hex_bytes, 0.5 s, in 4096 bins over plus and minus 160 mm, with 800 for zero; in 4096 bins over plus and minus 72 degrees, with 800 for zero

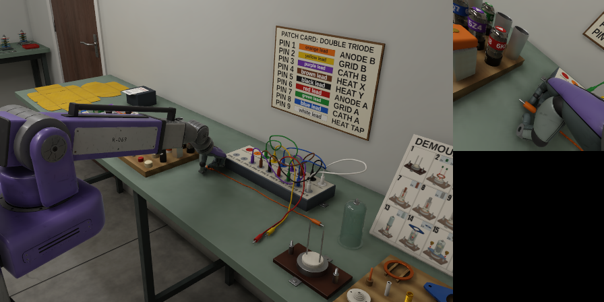R -60 711 1317, -11 99 6, 61 2 79, 7, tips 18 29 104, 18 66 105, 6 36 87, -8 31 78, -18 32 70. Base. Camera 708, 0 43 90, 100 -1 0

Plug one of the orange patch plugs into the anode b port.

7FA7FB829800800800FE980484A7EB80D7BB7E68007EE7DA8027F47DD80D7FB7E1800800800
